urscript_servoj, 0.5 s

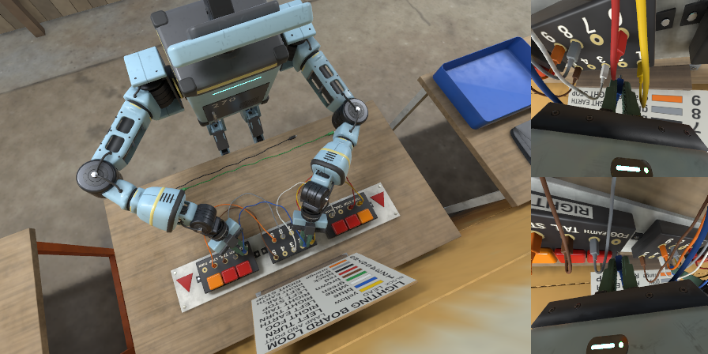R joints 115 47 -110 100 64 -38 39, 615 -196 962, 58 31 -76, -48 88 -1, 11. L joints 97 17 -83 73 58 -52 31, 681 17 962, 57 -34 -75, 51 86 0, 11. Torso joints 459. Base. Camera 689 -137 1885, -30 13 -95, 40 91 0
servoj([1.9995, 0.8208, -1.9143, 1.7517, 1.1182, -0.6681, 0.6888]) # right
rq_move(230) # right
servoj([1.6956, 0.3045, -1.4508, 1.2795, 1.0036, -0.9150, 0.5440]) # left
rq_move(230) # left
set_torso([0.459])
set_base([0.000, 0.000, 0.0000])

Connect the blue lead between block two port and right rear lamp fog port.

servoj([1.9812, 0.8166, -1.9150, 1.7416, 1.0996, -0.6567, 0.6938]) # right
rq_move(255) # right
servoj([1.6831, 0.3036, -1.4548, 1.2776, 0.9905, -0.9060, 0.5480]) # left
rq_move(255) # left
